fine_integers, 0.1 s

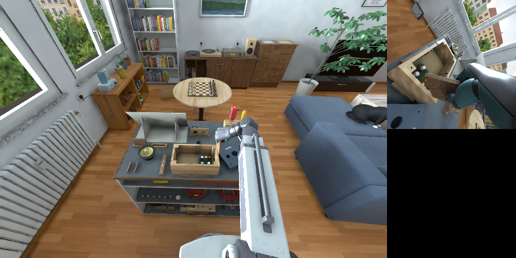R 622 25 222, 37 0 -93, 1 100 0, 0, tips 16 40 122, 17 62 122, 7 33 70, -8 28 64, -17 31 56. Base. Camera 36 173 879, 73 2 -69, 2 -100 0
62193,2523,22243,139,27587,22,0,1607,4020,12223,1654,6188,12226,681,3255,6967,-780,2847,6383,-1702,3147,5626,0,0,0

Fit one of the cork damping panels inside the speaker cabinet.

62115,2672,22073,342,27575,-207,0,1783,5550,11598,1806,4935,11926,694,3243,7000,-797,2843,6302,-1654,3150,5699,-20,-5,-1
